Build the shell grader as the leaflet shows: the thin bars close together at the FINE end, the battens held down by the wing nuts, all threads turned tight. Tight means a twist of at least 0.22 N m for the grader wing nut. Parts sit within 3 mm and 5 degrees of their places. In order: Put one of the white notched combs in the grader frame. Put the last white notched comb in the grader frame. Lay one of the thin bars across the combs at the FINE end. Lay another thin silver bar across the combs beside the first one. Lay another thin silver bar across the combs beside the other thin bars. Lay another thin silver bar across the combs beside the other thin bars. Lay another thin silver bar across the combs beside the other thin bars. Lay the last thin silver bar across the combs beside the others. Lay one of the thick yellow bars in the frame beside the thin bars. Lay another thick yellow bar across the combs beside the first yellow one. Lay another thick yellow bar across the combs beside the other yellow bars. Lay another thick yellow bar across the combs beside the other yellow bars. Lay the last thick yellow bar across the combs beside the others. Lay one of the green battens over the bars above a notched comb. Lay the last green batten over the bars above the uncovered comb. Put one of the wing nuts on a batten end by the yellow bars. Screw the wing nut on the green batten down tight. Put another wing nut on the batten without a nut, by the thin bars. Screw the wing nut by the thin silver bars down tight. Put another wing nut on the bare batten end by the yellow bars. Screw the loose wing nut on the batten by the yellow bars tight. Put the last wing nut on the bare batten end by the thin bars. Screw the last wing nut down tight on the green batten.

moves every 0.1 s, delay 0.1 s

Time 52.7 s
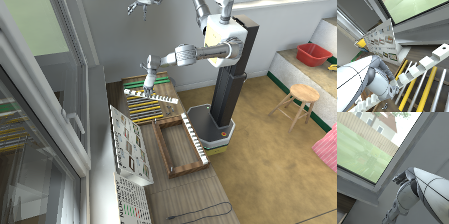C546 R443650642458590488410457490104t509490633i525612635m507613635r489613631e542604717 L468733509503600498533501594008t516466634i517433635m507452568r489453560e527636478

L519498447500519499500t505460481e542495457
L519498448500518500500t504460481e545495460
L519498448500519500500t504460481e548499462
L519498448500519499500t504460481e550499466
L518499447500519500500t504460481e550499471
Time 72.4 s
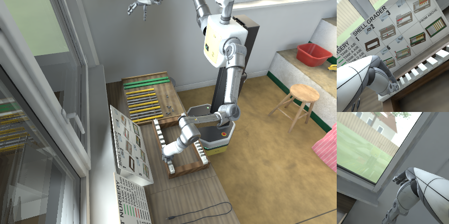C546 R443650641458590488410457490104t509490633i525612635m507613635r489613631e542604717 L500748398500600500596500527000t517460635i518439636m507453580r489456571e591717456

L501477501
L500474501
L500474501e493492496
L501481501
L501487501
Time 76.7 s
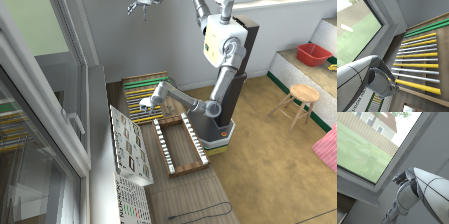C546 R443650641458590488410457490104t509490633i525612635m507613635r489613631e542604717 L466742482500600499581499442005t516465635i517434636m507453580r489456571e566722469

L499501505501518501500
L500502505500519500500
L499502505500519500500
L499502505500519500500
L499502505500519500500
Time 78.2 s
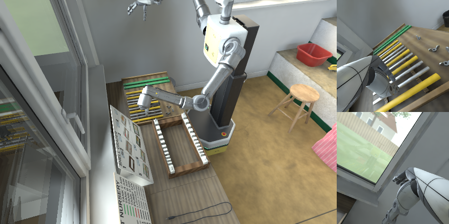C546 R443650642458590488410457490104t509490633i525612635m507613635r489613631e542604717 L461759496500600500526500403005t516465635i517434636m507453580r489456571e550717476

hold
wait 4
L502500499
hold
L501499499
hold
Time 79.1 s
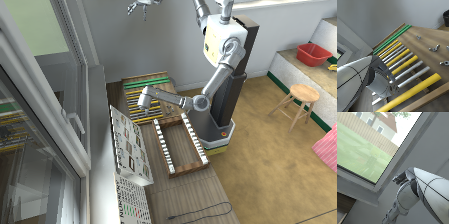C546 R443650641458590488410457490104t509490633i525612635m507613635r489613631e542604717 L461759496500600500526500404005t516465635i517434636m507453580r489456571e550717476

hold
L502504500
L503508499
L503511499
L502511499500501500500
L501510500
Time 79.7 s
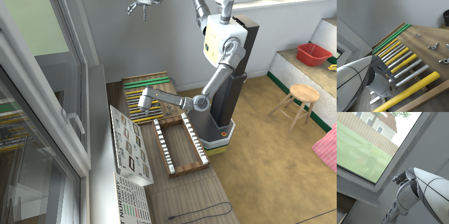C546 R443650641458590488410457490104t509490633i525612635m507613635r489613631e542604717 L461762496500600500526500403005t516465635i517434636m507453580r489456571e550718477

L501508500
hold
hold
L501500500t501497500i500501500
Lt501494500i500504500
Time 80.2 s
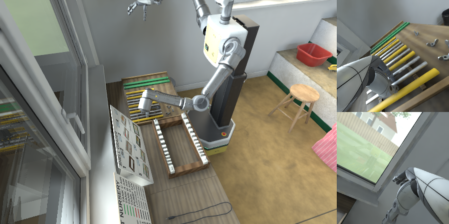C546 R443650642458590488410457490104t509490633i525612635m507613635r489613631e542604717 L461765496500600500525500403004t516464635i517434635m507453580r489456571e550718478

Lt500498500i500504500
Li500505500
L501499500t501495498i501502499
Lt501490497i501506498m500500498r500500499
Lt502486496i502509496m500500496r500500497
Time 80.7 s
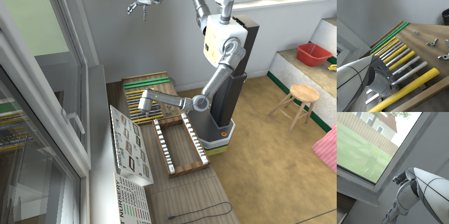C546 R443650642458590488410457490104t509490633i525612635m507613635r489613631e542604717 L461766496500600500525500403001t516462635i517437636m507453580r489456571e550718478

Lt501486496i501511496
Lt501487496m500500497r500500497
Lt501487496m500500497r500500497
Lt501487496m500500497r500500497
Lt501487496m500500497r500499497
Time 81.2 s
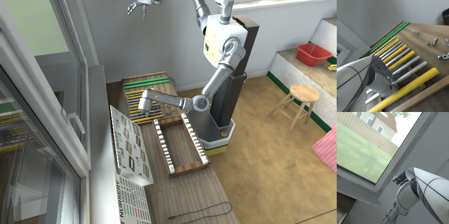C546 R443650641458590488410457490104t509490633i525612635m507613635r489613631e542604717 L461766495500600500526500403000t517461634i517438635m507453575r489456566e550718478

Lt501487496m500500497r500499497
L501498500
L501493500t501487496m500500497r500499497
L501485500
L503477497t501488496i502511496m500500497r500499498
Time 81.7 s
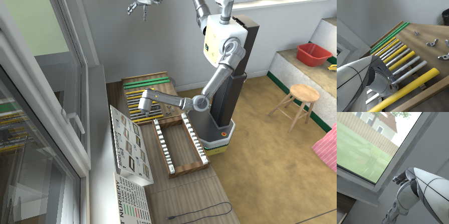C546 R443650641458590488410457490104t509490633i525612635m507613635r489613631e542604717 L461764496500600500526500403000t517460634i517438635m507452571r489455562e550718477

L507470493
L512462485t501488496m500499498r500499499
L517460477498500499500t501488496e507488485
L524470468496500498500t501488496e512488482
L530483461494499497500t501488496
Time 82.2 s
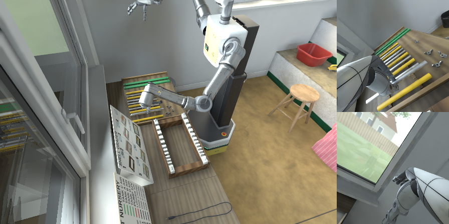C546 R443650641458590488410457490104t509490633i525612635m507613635r489613631e542604717 L466746488500600497526497403000t517460634i517437635m507451568r489453560e555713469

L533490456492499497500t501488496
L533494455491500497500t501488496
L533495455491500497500t501488496
L532495456492500497500t501489496e525480476
L533496456492500496500t501490497i502513496e526477476
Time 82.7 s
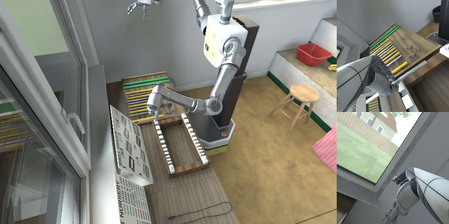C546 R443650641458590488410457490104t509490633i525612635m507613635r489613631e542604717 L481742466503599484526483405000t517460634i517437635m507451568r489453560e565708459

L533495455491499496500t501490497e524480481
L533495456491499497500t501489497e522486486
L533495457491500497500t501489497
L533494457491500497500t501488497
L532494457491500497500t501488496
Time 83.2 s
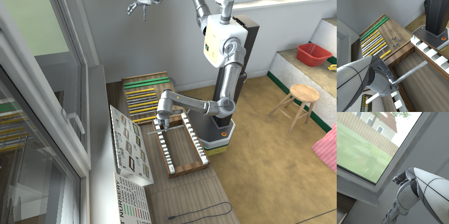C546 R443650641458590488410457490104t509490633i525612635m507613635r489613631e542604717 L499740439509594467525466410000t517460635i517437635m507451568r489453560e582698447

L532495457491500497500t501488496
L533495456491500497500t501489496
L533495456491499497500t501489497i502512496
L532496458491499497500t501489497
L530500461492500497500t501489497
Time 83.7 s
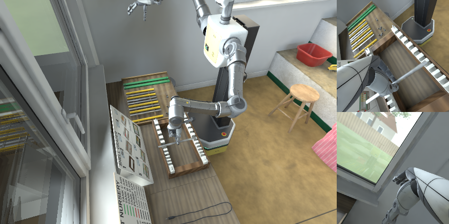C546 R443650641458590488410457490104t509490633i525612635m507613635r489613631e542604717 L515738414513587453524451416000t517460635i517437636m507451568r489453560e593690442

L526506466493500498500t501489496
L519515476495500498500t501489496
L512521486497500499500
L506521493
L503516497
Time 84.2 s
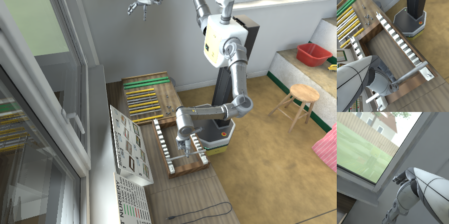C546 R443650641458590488410457490104t509490633i525612635m507613635r489613631e542604717 L525745399516582445523443421000t517460634i518437636m507451568r489453560e597691442

L502508500
hold
hold
L500498502
hold
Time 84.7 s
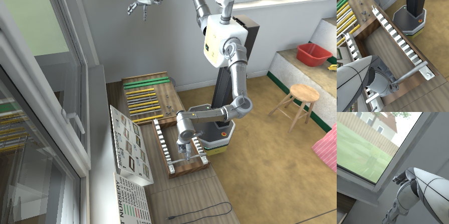C546 R443650641458590488410457490104t509490633i525612635m507613635r489613631e542604717 L526748398516582445523443421000t517460634i518437636m507451568r489453560e598692442

hold
L500498502
hold
hold
hold
L502501501499499500500
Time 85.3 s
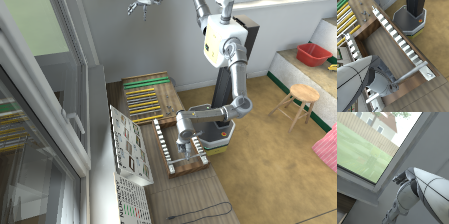C546 R443650641458590488410457490104t509490633i525612635m507613635r489613631e542604717 L526748399516582445523443421000t517460634i518437636m507451568r489453560e598692442

L503503501499498500500
L502505501
L501505501500499499500
L501505501
L500504500
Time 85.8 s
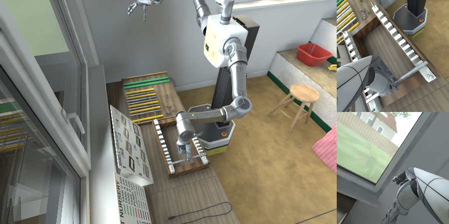C546 R443650641458590488410457490104t509490633i525612635m507613635r489613631e542604717 L526751398518582445524442422000t517460634i518437636m507451568r489453560e597693443

L500503500500500501500
L499501501
L500502501499500503500
L501503501499500504500
L502502501
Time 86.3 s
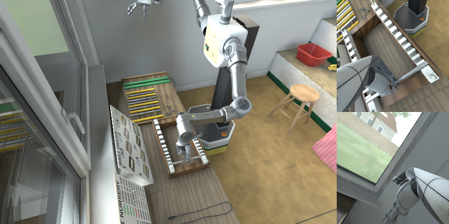C546 R443650641458590488410457490104t509490633i525612635m507613635r489613631e542604717 L526753398515582445526443422000t517460634i518437636m507451568r489453560e599695443

hold
hold
hold
L501495500
L501489500
L501486501
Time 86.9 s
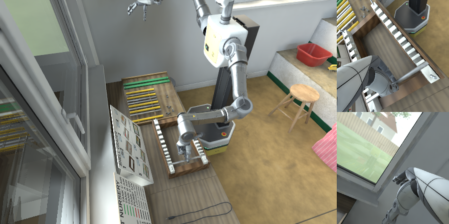C546 R443650641458590488410457490104t509490633i525612635m507613635r489613631e542604717 L526752398515582445526443422000t517460634i518438636m507451568r489453560e599694443

L501486501
L501491501
hold
hold
hold
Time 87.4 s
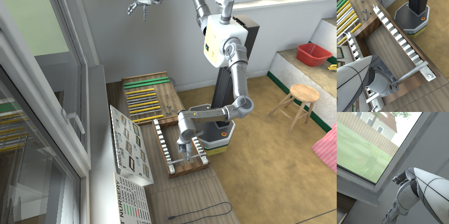C546 R443650641458590488410457490104t509490633i525612635m507613635r489613631e542604717 L526748398515582445526443422000t517460634i518438636m507451568r489453560e599692442

hold
hold
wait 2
L502500501500500499500
L502502502500500498500
L502504502
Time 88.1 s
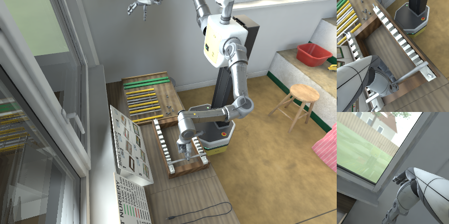C546 R443650641458590488410457490104t509490633i525612635m507613635r489613631e542604717 L526749398515582445526443422000t517460634i518438636m507451568r489453560e599692442

L501505501500500499500
L501505501
L500504501
L500503501
L499501500500500501500
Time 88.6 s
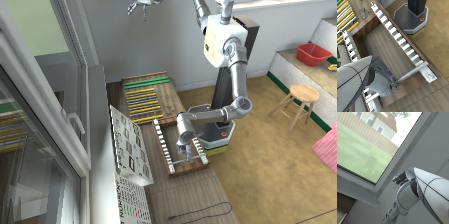C546 R443650641458590488410457490104t509490633i525612635m507613635r489613631e542604717 L526752398517582445525442422000t517460634i518438636m507451568r489453560e598694443

L500502501499500502500
L502503501499500503500
L502502501499500503500
hold
hold
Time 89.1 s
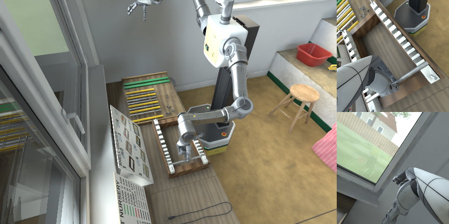C546 R443650641458590488410457490104t509490633i525612635m507613635r489613631e542604717 L526753398513582444527442423000t517461634i518438635m507451568r489453560e600695443

hold
L501495501
L501490501
L501486500t502489497i501513495
L501486501
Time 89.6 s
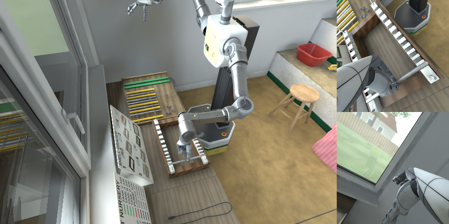C546 R443650641458590488410457490104t509490633i525612635m507613635r489613631e542604717 L526752398514582444527443423000t517461634i518438635m507451568r489453560e600694443

L501491501
hold
hold
hold
L500500500500501499500
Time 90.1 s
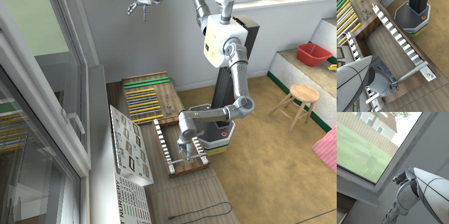C546 R443650641458590488410457490104t509490633i525612635m507613635r489613631e542604717 L526748398513582444527443423000t517461635i517438635m507451568r489453560e601692442

L499501500500503499500
L499503500
L500504500500501501500
L501504501
L502504501
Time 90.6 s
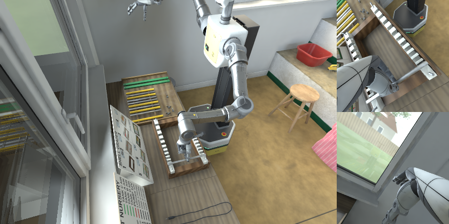C546 R443650641458590488410457490104t509490633i525612635m507613635r489613631e542604717 L525750398512582444524443422000t517461635i517438635m507451568r489453560e600693443

L503503501
L503503501500500499500
L502504500500500498500i502511496
L500504501501500497500
hold
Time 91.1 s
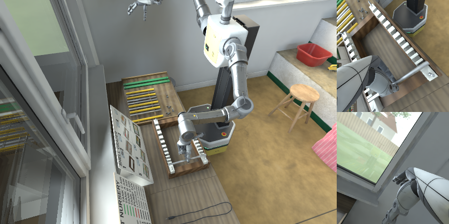C546 R443650641458590488410457490104t509490633i525612635m507613635r489613631e542604717 L526752398513582444523442422000t516462635i517439635m507451568r489453560e598694443

L501503500
hold
Lt503486496i501508497
hold
L501498500
L501493500
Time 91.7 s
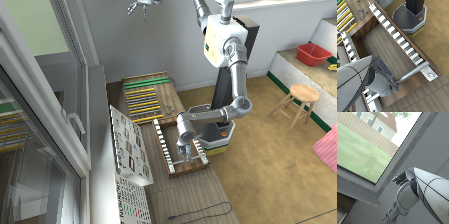C546 R443650641458590488410457490104t509490633i525612635m507613635r489613631e542604717 L526752398514582444523442421001t516462635i517439634m507451568r489453560e598694443

L501489500
L502486501
L502490501
L501495501
hold
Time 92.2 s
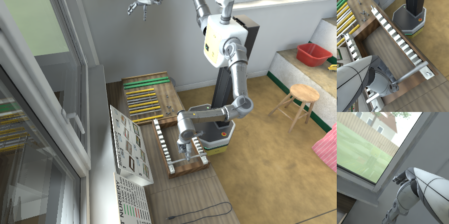C546 R443650641458590488410457490104t509490633i525612635m507613635r489613631e542604717 L526748398515582444523443421000t517461635i517438635m507451568r489453560e599692442

hold
L501502502500498501500
L502504504499497502500
L502506504
L501505502500500500500
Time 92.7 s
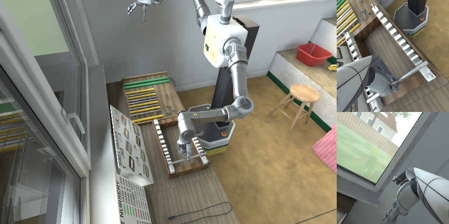C546 R443650641458590488410457490104t509490633i525612635m507613635r489613631e542604717 L526750399515582444526442422000t517461635i517438635m507451568r489453560e600693443

L500505501
L500505500
L500503500
L499501501499500501500
L500502501499500503500
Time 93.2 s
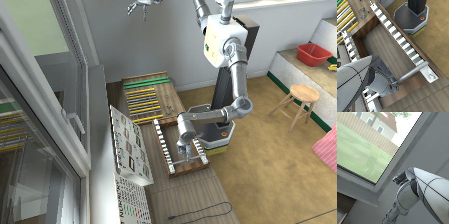C546 R443650641458590488410457490104t509490633i525612635m507613635r489613631e542604717 L526753398515582444525442422000t517461635i517438635m507451568r489453560e599694443

L501503501499500504500
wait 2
L501500501
hold
L501499501
L501495501
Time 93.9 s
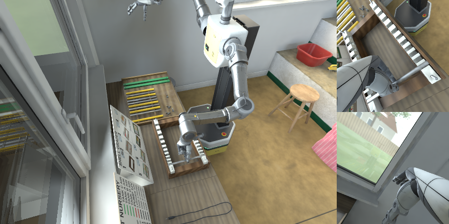C546 R443650641458590488410457490104t509490633i525612635m507613635r489613631e542604717 L526753399512582444527443423000t517461635i517438635m507451568r489453560e601695443

L501490500
L501486500
L501486501
L501491502
hold
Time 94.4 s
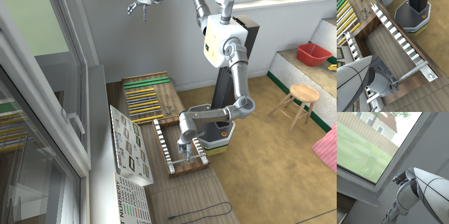C546 R443650641458590488410457490104t509490633i525612635m507613635r489613631e542604717 L526749398512582444527443423000t517461635i517438635m507451568r489453560e602692442

hold
hold
L500500501499501501500
L499501501
L500502501500501502500
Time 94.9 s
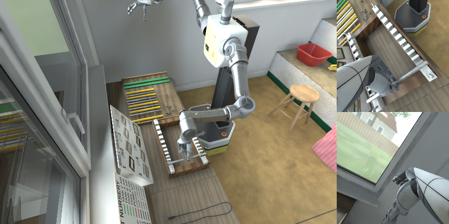C546 R443650641458590488410457490104t509490633i525612635m507613635r489613631e542604717 L526749398511582443527443423000t517461635i517438635m507451568r489453560e602693442

L500504501
L501505501
L501505501
L502503502
L503501502500500499500
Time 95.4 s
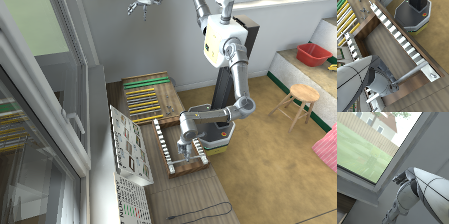C546 R443650641458590488410457490104t509490633i525612635m507613635r489613631e542604717 L525752398509582443527443422000t517461635i517438635m507451568r489453560e603694443

L502502501500500498500t504487496
L500503501501500497500
L500502501
L500499501500500499500
hold
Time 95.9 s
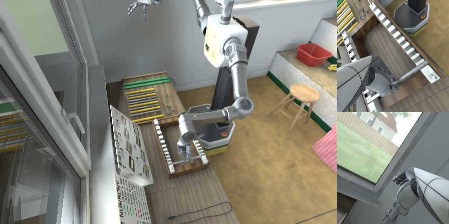C546 R443650641458590488410457490104t509490633i525612635m507613635r489613631e542604717 L526753399512582444525443422000t517461635i517438635m507451568r489453560e600694443

hold
Lt503490497i501508498
Lt501497499i500503499
Lt500501500i500500499
Li500499500
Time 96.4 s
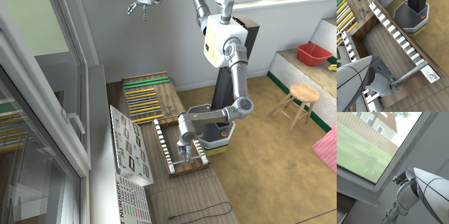C546 R443650641458590488410457490104t509490633i525612635m507613635r489613631e542604717 L526753399512582444525443422001t516462635i517437635m507451568r489453560e600694443

Lt500501500
Lt500501500i500499500
Lt500503500i500497500
Li500498500
Lt500503500m500500502r500501503
